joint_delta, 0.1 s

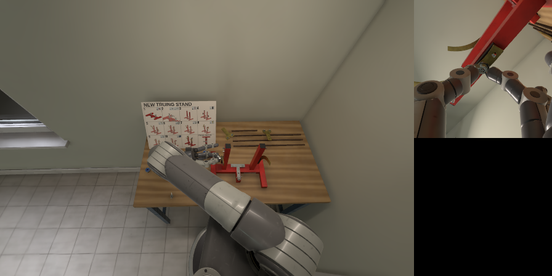R joints -66 90 -13 66 -86 132 -15, 432 221 148, 20 -98 6, 83 14 -54, 11, tips 0 -18 177, 30 94 176, 0 16 179, -30 95 176. Torso joints 974. Base. Camera 8 173 981, 54 12 -83, 22 -98 0

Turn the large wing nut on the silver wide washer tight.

R497501495500508492738489t500503496m500496498r500500500 B500500500
